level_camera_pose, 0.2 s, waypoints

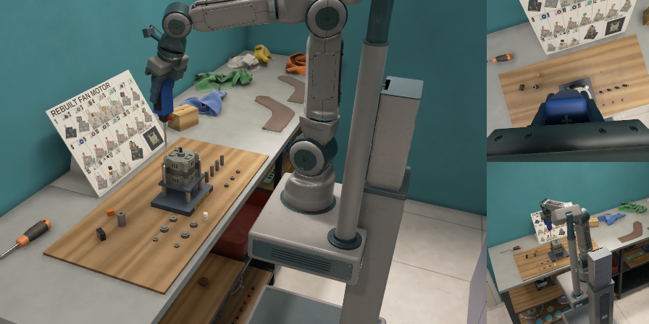R -213 478 1208, -27 94 18, 55 0 83, 42. Base. Camera 827, 1 49 87, 100 -2 0
R447620552473594518555500583042 B500500500

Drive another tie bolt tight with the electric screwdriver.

R446620553472594519557500583031
